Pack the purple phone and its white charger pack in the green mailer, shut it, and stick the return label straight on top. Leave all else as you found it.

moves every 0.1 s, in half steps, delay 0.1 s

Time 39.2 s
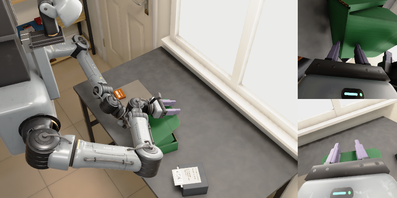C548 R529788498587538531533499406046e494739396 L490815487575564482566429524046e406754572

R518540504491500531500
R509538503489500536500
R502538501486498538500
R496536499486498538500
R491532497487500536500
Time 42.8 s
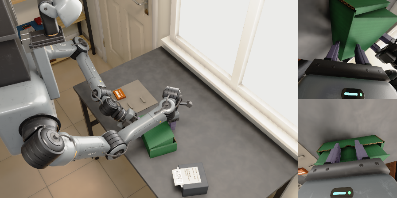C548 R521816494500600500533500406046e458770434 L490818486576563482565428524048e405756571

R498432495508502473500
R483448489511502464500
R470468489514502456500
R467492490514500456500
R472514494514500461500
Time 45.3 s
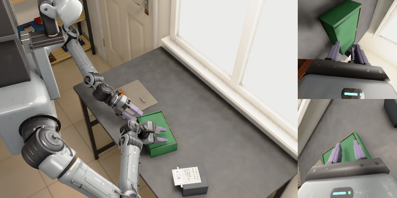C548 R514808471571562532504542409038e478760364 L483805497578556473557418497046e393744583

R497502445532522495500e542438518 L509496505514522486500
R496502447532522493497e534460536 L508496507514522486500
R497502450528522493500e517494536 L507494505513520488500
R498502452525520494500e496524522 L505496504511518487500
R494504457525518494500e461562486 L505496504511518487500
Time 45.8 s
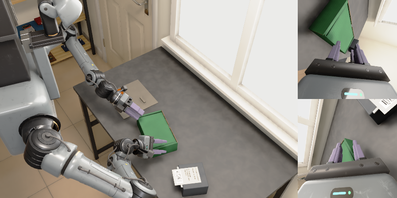C548 R513808456581548534490568427035e487746367 L485804499579549463543413475043e391741584

R494502457525518494500e429586455 L505496504510518489500
R496504454525520494500e416582444 L505496504512518490500
R496502447528522493497e408574443 L507496505513520488500
R496500437535526492500e397568443 L509494505516524485500
R493502425542528490500e395556444 L509494505518528481500
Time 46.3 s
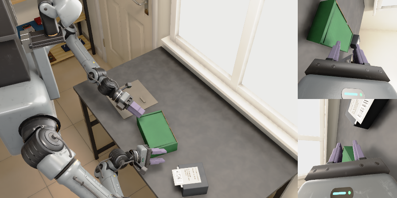C548 R512808444588536529482584449035e470764356 L487802500577545455527413459043e390738585

R494506419545530489500e396544453 L510494508520532480497
R498514412548534490500e398538465 L512492509526540475500
R506524421544532491500e412532478 L515490512530544471500
R511534457525518494500e444524495 L515490512531546469500
R515532488e471516504 L513490511530548471500
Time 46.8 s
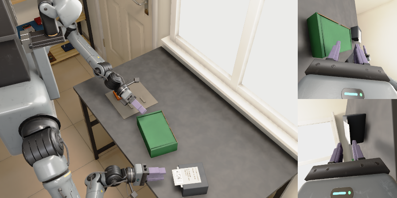C548 R512811422597519513482598494032e443776344 L490800502568541439490423437041e392734586

R510518502500500500497 L514490514530548471500
R504504501500500500497 L514492514530546471500
R500500500500500500497 L510494512530546471500
L510494512531548469497
L512494515531548469500
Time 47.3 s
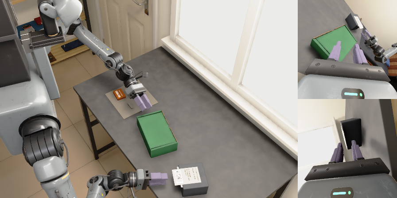C548 R514815420598517512483599498029e440778345 L493798505549543424442452435040e399727586

L512494515530546471500
L510496514529542474500
L510496512525536477500e540460485
L509496510520532480500
L507498509516526485500
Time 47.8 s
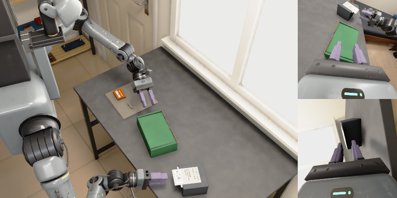C548 R514815420598517512483599498029e440778345 L496797509530553421410487458037e410718583

L502500505509512493500
hold
L498500499500500500500
hold
R506500500
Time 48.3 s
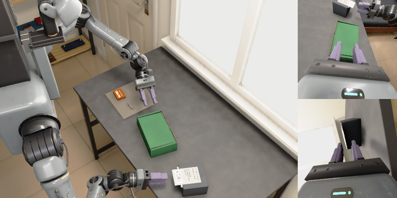C548 R514815420598517512483598498029e440778345 L497796511525557422405497468037e414714581

R519502505e494506504
R531502507e488510509
R534502506e486510508
R533500504e492508505
R529500502
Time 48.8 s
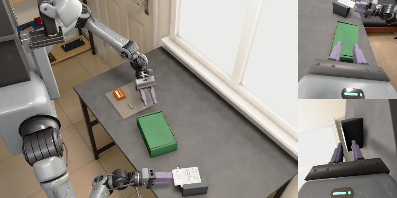C548 R520815421598517512483599498029e438779346 L497796511525557422405497468037e414714581

R525498503
hold
hold
R498502499500500500471
hold
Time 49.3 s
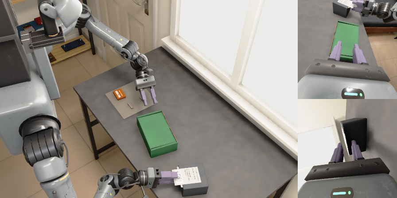C548 R525815422598517512483599498029e439780347 L497796511525557422405497468037e414714581

hold
hold
hold
hold
hold
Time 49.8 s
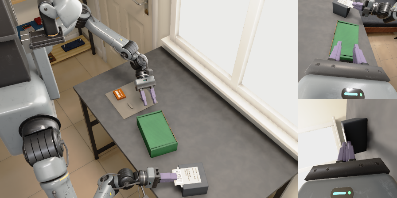C548 R525814422598516512484599498001e439780347 L497796511525557422405497468037e414714581

hold
hold
R496494501 L500500500
R490476503
R484456515498488506500
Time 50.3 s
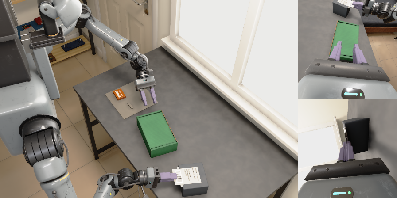C548 R525813422598515512485599498000e439780346 L497796511525557422405497468037e414714581

R483450530499476504500
R487452546499462502500
R485460563499450502500
R483470570497444501500
R481478570497442501500
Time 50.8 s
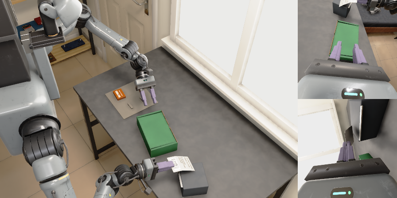C548 R520801432591518537483598492000e444769336 L497796511525557422405497468037e414714581

R481484570499442502500
R483490570499442502500
R483498570497440501500
R482502568497440503500
R482506566497440503500e547480522
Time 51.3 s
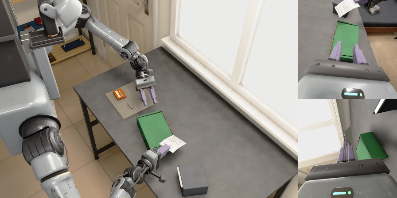C548 R515797451559520578490598483000e454755330 L497796510525557422405497468037e414714581

R482508566497438501500
R482510566497438501500
R482512566497440503500
R482512566497440503500
R482512561497440503500
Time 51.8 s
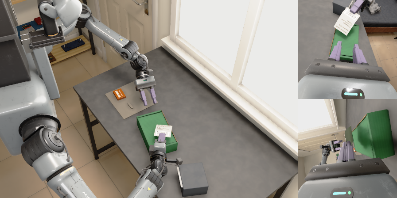C548 R510800469509523597500597477000e468754341 L497796510525557422405497468037e414714581

R486508550497450501500
R489504536497462501500
R493504519499478502500
hold
hold
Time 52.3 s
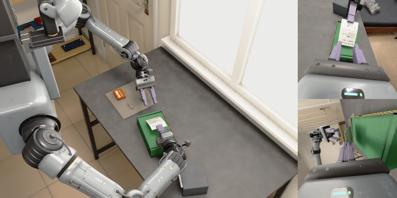C548 R507802481469524592507597477000e482752361 L497796511525557422405497468037e414714581

hold
hold
hold
R500498500
hold
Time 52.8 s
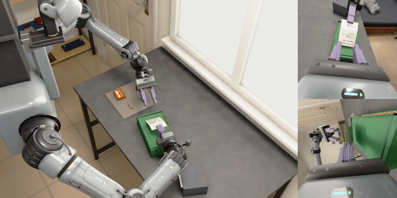C548 R507802481469524592507597477000e482752361 L497796511525557422405497468037e414714581

hold
hold
R501512496 L505516487
R502526494 L509534469
R503532492 L515554454
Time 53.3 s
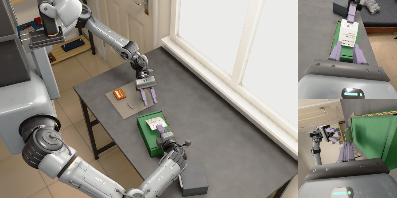C548 R507803481469524592507597477000e482752361 L498797510525557422405497468037e415715580

R501532492500498500500 L519562449
R501532492 L514558456
R503530492 L508548471
R502526494 L505536487
R501522496 L501526496
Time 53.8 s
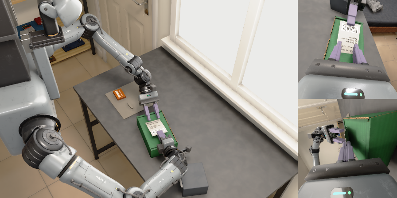C548 R507811479468524592508597477000e481755364 L501812498524557422405497468037e424725573

R501512498 L498514499500498500500
R500504500
hold
L496508501
R500500500500500500512
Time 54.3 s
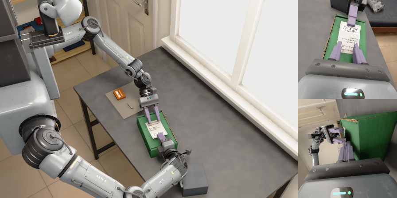C548 R508814478468524592507597477000e481756365 L502815498526556422406497467037e424727572

R500498500
R500496500
R500494500
hold
R498498499
R499498497
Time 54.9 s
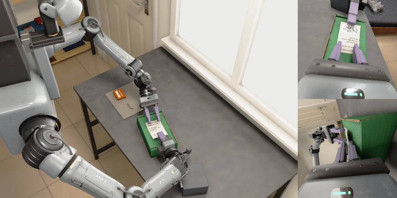C548 R508813478468524592507597477012e481755365 L502815498525556421406497467037e424727572

R504496484
R509490469500500500505
R513480458
R515468452500500500528 L499508497
R515450448 L503508486
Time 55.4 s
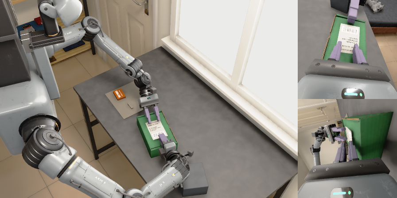C548 R510811473468524592508597477017e481753360 L502815498525556421406497467037e424727572

R519432443500500500529 L505508474
R520424439 L507508464
R518426440500500500516 L510508461
R515442454 L510508461
R509460469 L508508460
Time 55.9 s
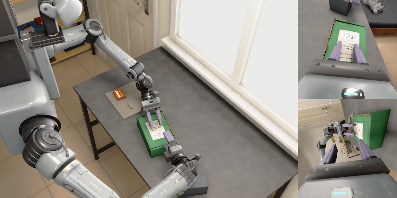C548 R515793457469524592508597477071e479743346 L504815491525556421406497467037e427729569

R504478484 L507510462
L509508463
L509508463
L510508461
L509508465
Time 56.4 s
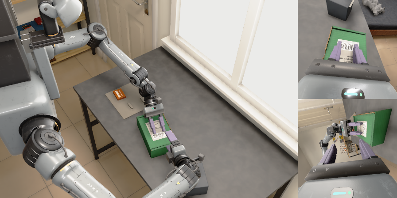C548 R516787453469524592508597477071e478739343 L508815480525556421406497467037e432731564

L505508470
L502508484
hold
hold
L496508501
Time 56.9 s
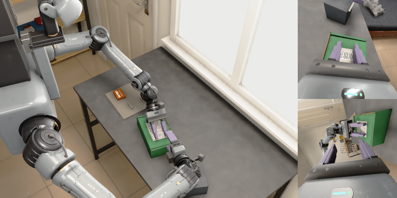C548 R516787453469524592508597477071e478739343 L510815474525556421406497467037e435732560

hold
hold
R498502499
hold
hold
R498500499
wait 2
R498498499500500500503 L497486503
R498494499500500500509 L493462506502500501512e496466516
R500492500 L484438526
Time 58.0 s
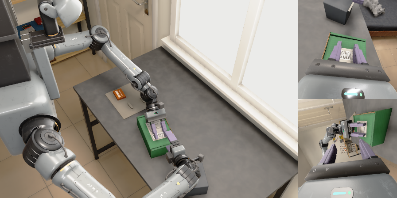C548 R516787453469524592508597477071e478740343 L509814474525557422406496467037e435731560

R502490501500500500510 L471434549501500498531
R499490502 L457442570
R497490501500500500505 L448454579500502500531
R500488500 L448458579
R500490500500500500503 L453460575499500502512
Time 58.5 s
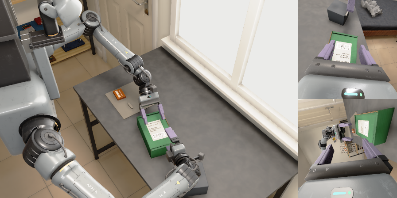C548 R516785453469524592508597477091e478739342 L501798488526557422406498467082e423719574

R500492500 L463468561
R500494500 L472478543
L486490520
L498496506
hold
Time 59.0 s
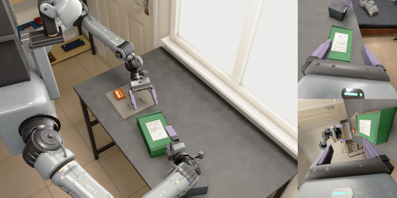C548 R516783453469524592508597477094e478738342 L492791502526557422406497467094e410713583

hold
hold
hold
hold
hold
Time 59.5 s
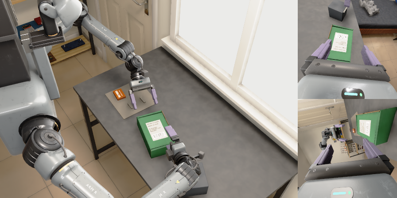C548 R516783453469524592508597477094e478738342 L492791502525557422406497467094e410713583

hold
hold
hold
hold
hold
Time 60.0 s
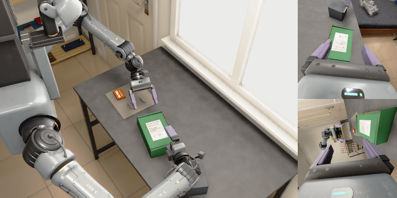C548 R516783453469524592508597477094e478738342 L492791502525557422406497467094e410713583

done
